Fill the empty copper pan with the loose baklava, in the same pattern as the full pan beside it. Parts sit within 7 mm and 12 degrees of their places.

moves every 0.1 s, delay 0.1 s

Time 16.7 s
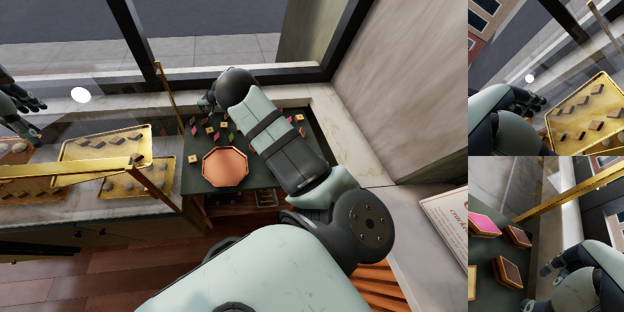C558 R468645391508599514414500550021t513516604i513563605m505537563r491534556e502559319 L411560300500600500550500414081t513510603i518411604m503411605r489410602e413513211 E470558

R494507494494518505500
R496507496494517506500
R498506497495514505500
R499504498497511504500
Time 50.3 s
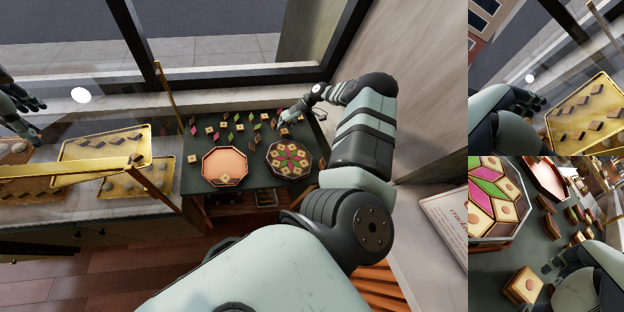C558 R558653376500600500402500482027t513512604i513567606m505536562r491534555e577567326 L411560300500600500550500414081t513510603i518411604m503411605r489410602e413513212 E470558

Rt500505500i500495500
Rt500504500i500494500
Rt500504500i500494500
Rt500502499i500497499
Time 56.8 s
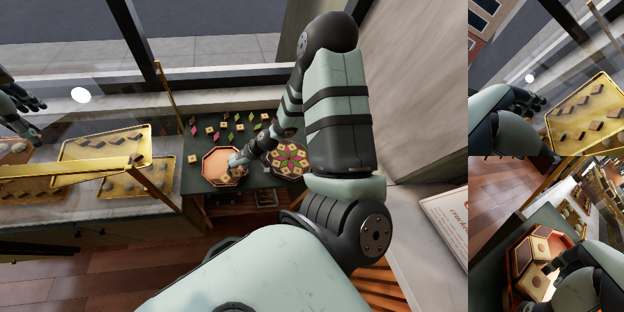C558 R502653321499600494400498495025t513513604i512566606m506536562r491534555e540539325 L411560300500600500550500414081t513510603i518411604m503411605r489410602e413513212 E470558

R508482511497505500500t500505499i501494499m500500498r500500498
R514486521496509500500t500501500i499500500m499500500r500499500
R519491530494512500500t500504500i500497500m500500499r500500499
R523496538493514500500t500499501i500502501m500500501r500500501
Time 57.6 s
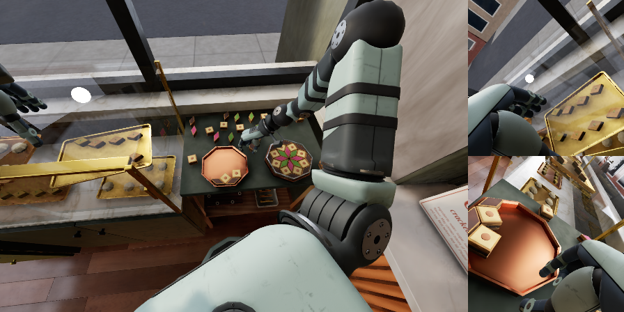C558 R514645342495598480403499523020t513516605i513562606m505536562r491534555e554537323 L411560300500600500550500414081t513510603i518411604m503411605r489410602e413513212 E470558

R524506538493516502500
R520507532493516503500
R516508525494516503500
R511506516495513503500
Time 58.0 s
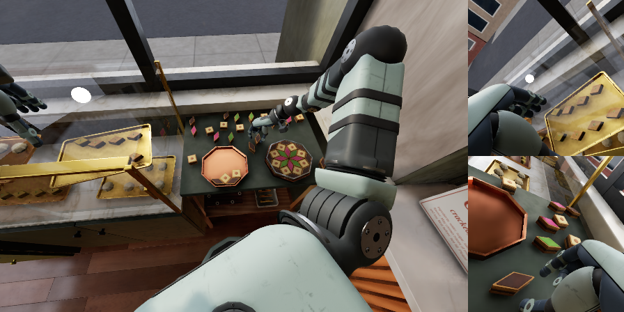C558 R524647358486595472410500545021t513516605i513563605m505536562r491534555e563546325 L411560300500600500550500414081t513510603i518411604m503411605r489410602e413513212 E470558

R506503509497509502500
R503501503499505501500
hold
R499499499
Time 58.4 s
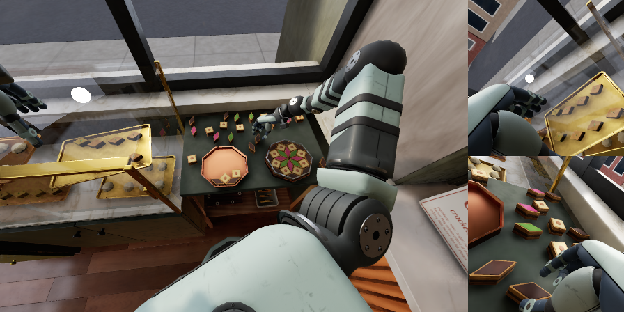C558 R527649364479593469418500557021t513516605i513563605m505536562r491534555e568551326 L411560300500600500550500414081t513510603i518411604m503411605r489410602e413513211 E470558

hold
hold
hold
hold
R499499497
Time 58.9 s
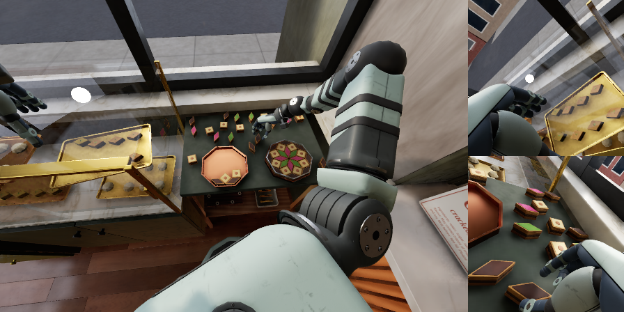C558 R527649364479593469418500557021t513516605i513563605m505536562r491534555e568551326 L411560300500600500550500414081t513510603i518411604m503411605r489410602e413513212 E470558

hold
hold
hold
R500505499
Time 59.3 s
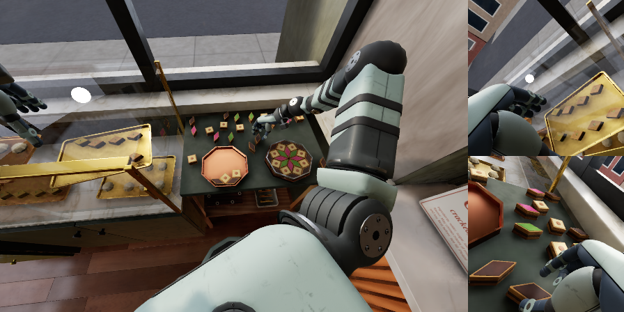C558 R527649364479593469418500557021t513516605i513563605m505536562r491534555e568551326 L411560300500600500550500414081t513510603i518411604m503411605r489410602e413513212 E470558

R500511499t500504499i500499500
R500510499t500507499i500496500
R499506499t500506500
R499502499i500496500
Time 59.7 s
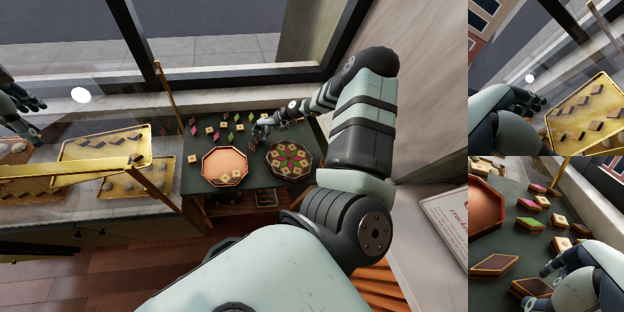C558 R527653364479593469418500557015t513520604i513561605m505536562r491534555e568554327 L411560300500600500550500414081t513510603i518411604m503411605r489410602e413513212 E470558

Rt500503500i500496500
Rt500504500i500496500
Rt500504500i500496500
Rt500502499i500498499
R500495499t500503499i500496499m500500498r500500498
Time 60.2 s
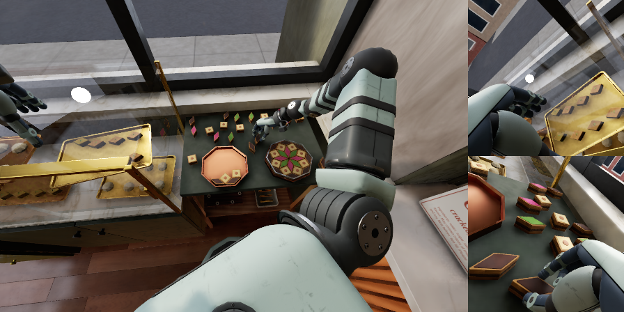C558 R527654364479593469418500557010t513524605i513557606m505536562r491534555e568554327 L411560300500600500550500414081t513510603i518411604m503411605r489410602e413513212 E470558

R500490498t500505499i500494499
R498483496i500495499m500500497r500500498
R497479492r500500498
R494478486500501500500
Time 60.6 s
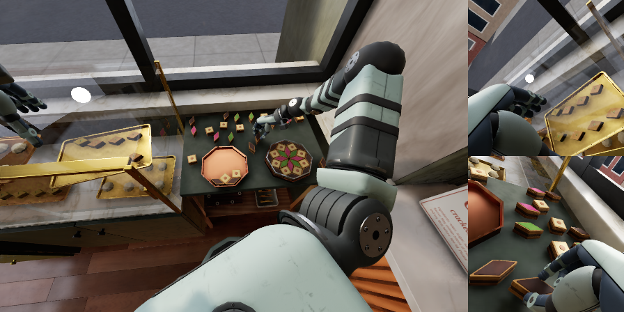C558 R526649363479593469418500557010t513524605i512556605m505536560r491534553e568551326 L411560300500600500550500414081t513510603i518411604m503411605r489410602e413513211 E470558

R491482478m500500498r500501498
R487487469500501500500
R484492461500501500500
R482496457500501500500
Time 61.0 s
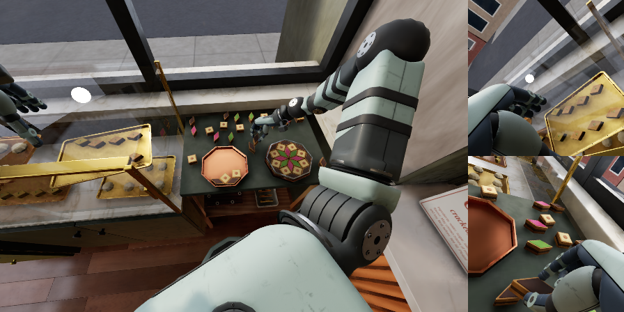C558 R522643353478593470419500559010t513524605i512556605m506536558r491535551e567541322 L411560300500600500550500414081t513510603i518411604m503411605r489410602e413513212 E470558

R481499455500501500500
R481501455500501500500
R482502457500501500500
R485504464499502500500
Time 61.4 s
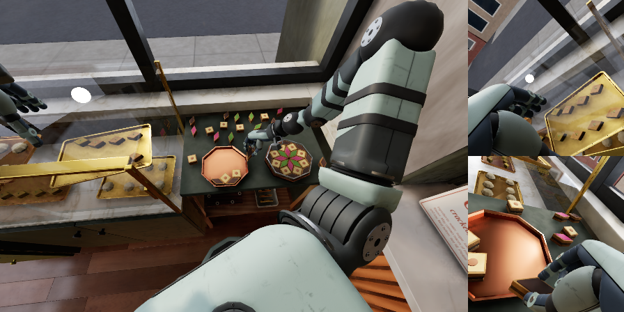C558 R515642335477593470420500560009t513524605i512556605m506536557r491535551e564535319 L411560300500600500550500414081t513510603i518411604m503411605r489410602e413513212 E470558

R489506472
R493506481500501500500
R495504488
R498502493
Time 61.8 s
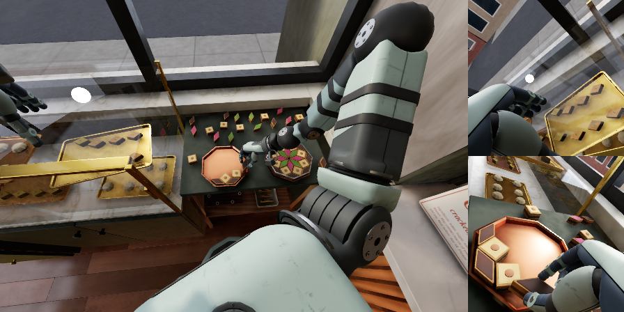C558 R510645325477593471422500562009t513524605i512556605m506536557r491535551e562536321 L411560300500600500550500414081t513510603i518411604m503411605r489410602e413513212 E470558

R499500497
R500499499
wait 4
R501500500
hold
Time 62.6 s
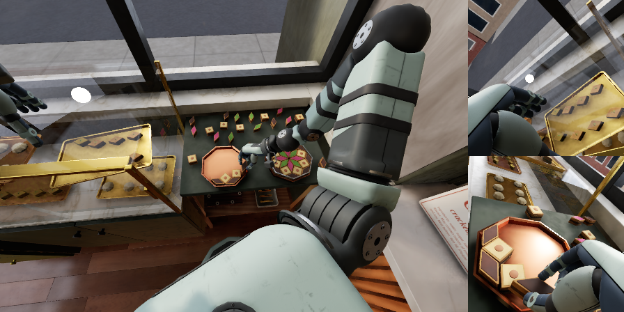C558 R510645324477593470422500562009t513524605i512556605m506536557r491535551e562537321 L411560300500600500550500414081t513510603i518411604m503411605r489410602e413513212 E470558

hold
hold
R500500498
R499502498500499499500
R498506500500498499500t499505498
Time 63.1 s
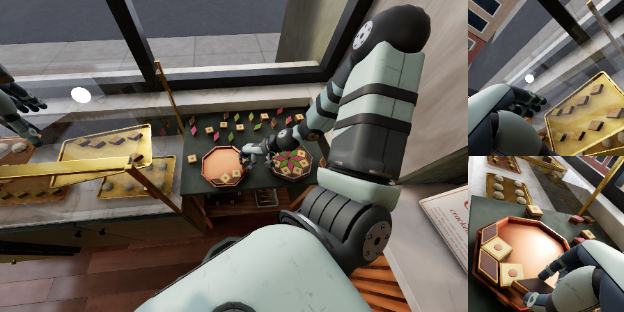C558 R510646324477593470422500562009t513524605i512556605m506536557r491535551e562537321 L411560300500600500550500414081t513510603i518411604m503411605r489410602e413513212 E470558

R498508501501497500500
R499510500
R500510499500500500500
R501509497500503500500
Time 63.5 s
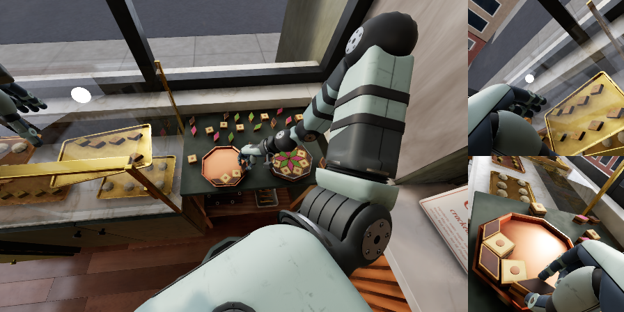C558 R510649325478593470420500560009t512524604i512556605m506536557r491535551e561540323 L411560300500600500550500414081t513510603i518411604m503411605r489410602e413513212 E470558

R501506495500506500500
R501503495500505500500
R500502496500503500500t501503500i501497500
R500501497t500501500i500499500
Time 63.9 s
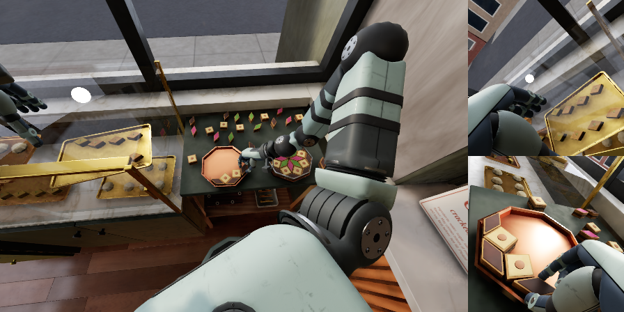C558 R510652324477593471423501564009t512525604i512556605m506536557r491535551e562544325 L411560300500600500550500414081t513510603i518411604m503411605r489410602e413513212 E470558

Rt500499500i500501500
hold
Rt500499500
Rt500498500i500501500
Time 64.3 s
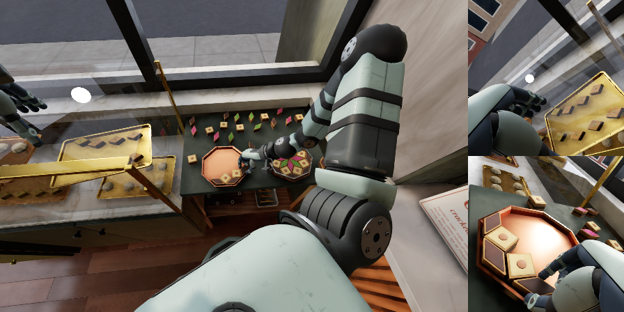C558 R510652323476593471424501565011t512524604i512558605m506536557r491535551e562544325 L411560300500600500550500414081t513510603i518411604m503411605r489410602e413513212 E470558

R500499499t500497500i500502500
Rt500498500i500502500
Rt500498500m500500501r500500501
Rt500498500m500500503r500499503
Rt501498500m500500504
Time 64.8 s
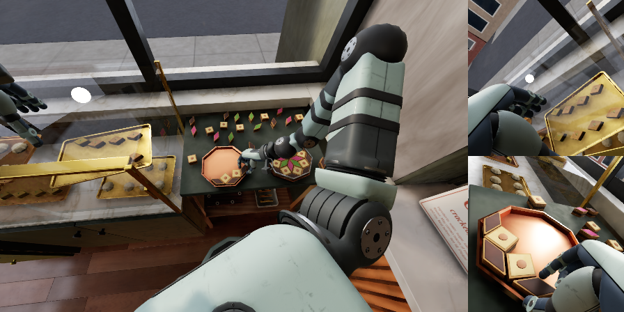C558 R510652323476593471424501565015t512521604i512560605m505536558r491535551e562544325 L411560300500600500550500414081t513510603i518411604m503411605r489410602e413513212 E470558

Rr500499503
hold
Rm500500501
Rr500500501
R500498499m500500501
R500494499
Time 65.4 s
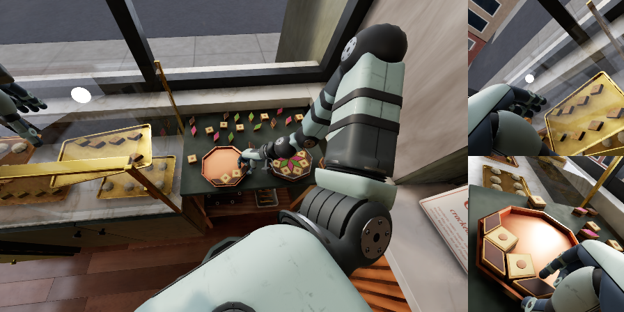C558 R510652323476593471424501565016t513519604i512560605m506536562r491534555e562544325 L411560300500600500550500414081t513510603i518411604m503411605r489410602e413513212 E470558

R501489500t500498500i500502500
R503485505501499499500t500494500i500505500
R505483512503497498500t500492500i500507500
R507486522506493496500
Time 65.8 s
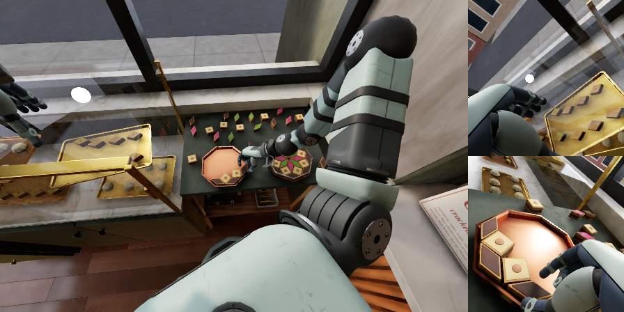C558 R510649324477593472424501565019t513517604i512562605m506536562r491534555e562540323 L411560300500600500550500414081t513510603i518411604m503411605r489410602e413513212 E470558

R511491531508489494500
R514495539509487493500
R515498543509487494500
R516499544510486494500
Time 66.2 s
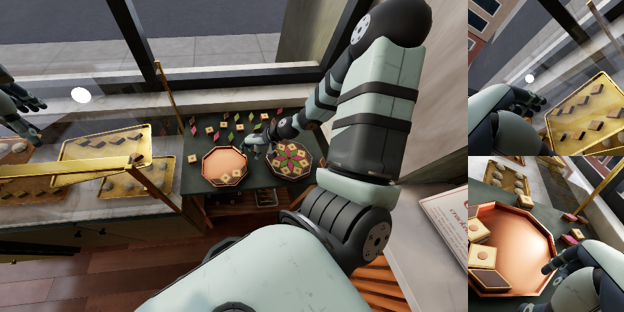C558 R515645337487597479415500553028t512511604i512567605m506536562r491534555e559534320 L411560300500600500550500414081t513510603i518411604m503411605r489410602e413513212 E470558

R517499544511486495500
R517498543512487495500
R517499543512487496500
R516499543512486496500
